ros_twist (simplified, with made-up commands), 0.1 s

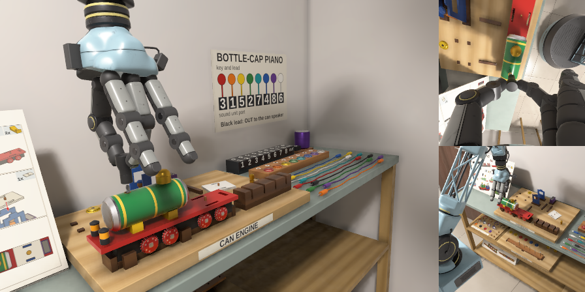R 666 265 196, -3 0 -100, -97 -26 3, 17, tips 0 -22 175, 30 105 172, 0 19 177, -30 102 174. Camera 229 402 280, 80 -57 -19, -59 -81 -6

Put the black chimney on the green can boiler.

twist: {linear: {x: 0.004, y: -0.001, z: -0.002}, angular: {x: 0.00, y: 0.00, z: 0.00}}
gripper: {position: 0.003}
thumb: {thumb_x: 0.000, thumb_y: 0.000, thumb_z: 0.000}
index: {index_x: 0.000, index_y: 0.000, index_z: 0.000}
middle: {middle_x: 0.000, middle_y: 0.000, middle_z: 0.000}
ring: {ring_x: 0.000, ring_y: 0.000, ring_z: 0.000}
